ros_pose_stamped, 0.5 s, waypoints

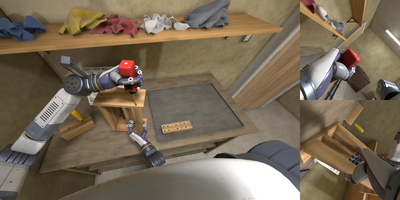R 408 -21 160, 95 -31 -2, 31 95 0, 43, tips 13 18 124, 18 76 126, 3 76 126, -14 77 122, -28 70 109. L 389 -50 501, -69 -73 3, -72 68 -14, 0, tips 23 -40 119, 21 -53 120, 6 -43 118, -12 -44 112, -28 -62 110. Base. Head -14 52. Camera 120 -18 737, 60 -15 -79, -24 -97 0
right_pose: {position: {x: 0.4084, y: -0.0210, z: 0.1595}, orientation: {x: 0.111, y: 0.704, z: -0.109, w: 0.693}}
right_gripper: {position: 0.0429}
right_thumb: {thumb_x: 0.0126, thumb_y: 0.0178, thumb_z: 0.1240}
right_index: {index_x: 0.0179, index_y: 0.0755, index_z: 0.1256}
right_middle: {middle_x: 0.0027, middle_y: 0.0760, middle_z: 0.1257}
right_ring: {ring_x: -0.0138, ring_y: 0.0766, ring_z: 0.1220}
right_little: {little_x: -0.0280, little_y: 0.0697, little_z: 0.1095}
left_pose: {position: {x: 0.3891, y: -0.0499, z: 0.5015}, orientation: {x: 0.230, y: -0.656, z: 0.329, w: 0.639}}
left_gripper: {position: 0.0000}
left_thumb: {thumb_x: 0.0229, thumb_y: -0.0399, thumb_z: 0.1193}
left_index: {index_x: 0.0207, index_y: -0.0534, index_z: 0.1202}
left_middle: {middle_x: 0.0058, middle_y: -0.0430, middle_z: 0.1182}
left_ring: {ring_x: -0.0121, ring_y: -0.0436, ring_z: 0.1118}
left_little: {little_x: -0.0281, little_y: -0.0617, little_z: 0.1099}
base: {forward: 0.0000, left: 0.0000, turn_left: 0.000}
head: {pan: -0.243, tilt: 0.908}

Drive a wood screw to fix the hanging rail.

right_pose: {position: {x: 0.4100, y: -0.0208, z: 0.1599}, orientation: {x: 0.107, y: 0.704, z: -0.105, w: 0.694}}
right_gripper: {position: 0.0280}
right_thumb: {thumb_x: 0.0185, thumb_y: 0.0757, thumb_z: 0.0940}
right_index: {index_x: 0.0199, index_y: 0.0393, index_z: 0.1126}
right_middle: {middle_x: 0.0040, middle_y: 0.0538, middle_z: 0.1176}
right_ring: {ring_x: -0.0135, ring_y: 0.0674, ring_z: 0.1200}
right_little: {little_x: -0.0280, little_y: 0.0695, little_z: 0.1094}
left_pose: {position: {x: 0.3909, y: -0.0499, z: 0.4921}, orientation: {x: 0.230, y: -0.651, z: 0.321, w: 0.648}}
left_thumb: {thumb_x: 0.0202, thumb_y: -0.0790, thumb_z: 0.0938}
left_index: {index_x: 0.0200, index_y: -0.0340, index_z: 0.1119}
left_middle: {middle_x: 0.0054, middle_y: -0.0405, middle_z: 0.1169}
left_ring: {ring_x: -0.0112, ring_y: -0.0405, ring_z: 0.1098}
left_little: {little_x: -0.0226, little_y: -0.0566, little_z: 0.1088}
base: {forward: 0.0001, left: 0.0000, turn_left: 0.000}
head: {pan: -0.241, tilt: 0.908}
